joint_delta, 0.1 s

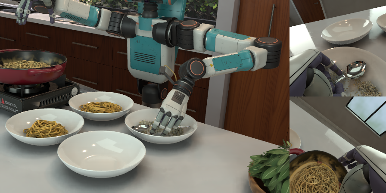R joints 113 36 -72 97 73 -104 65, 559 -131 307, 0 0 -100, 99 -17 0, 93, tips 15 -10 122, 21 103 119, 4 105 123, -13 105 119, -28 101 98. L joints 80 86 -84 118 56 -47 79, 517 359 29, 19 -35 -92, -90 -43 -3, 4, tips 18 -33 104, 21 -73 123, 6 -32 94, -12 -63 120, -18 -32 71. Torso joints 352. Camera 1412 923 490, -78 -54 -32, -58 81 5

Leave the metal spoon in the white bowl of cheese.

R500498500500500500500500 L501507503507503497500501t499500500i500500500m499500501r500501500l500500500
